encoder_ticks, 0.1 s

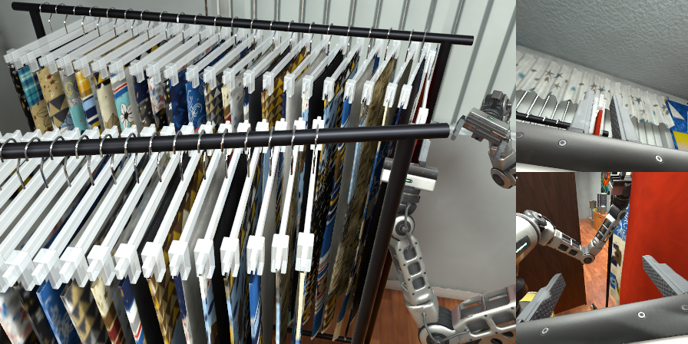R joints 27 39 18 132 -59 83 -32, 302 -151 1263, 10 98 -16, 97 -6 24, 110. L joints 43 16 -4 110 -29 30 -65, 425 165 1459, 6 -47 88, -99 -15 -2, 24. Torso joints 477. Camera 340 1058 2000, 37 -69 -62, -88 -47 0
2354,2486,2249,3551,1381,2989,1685,110,2536,2225,2007,3302,1716,2392,1306,24,477

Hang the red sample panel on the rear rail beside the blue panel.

2354,2486,2250,3551,1382,2990,1685,110,2570,2173,1963,3270,1695,2379,1277,14,478
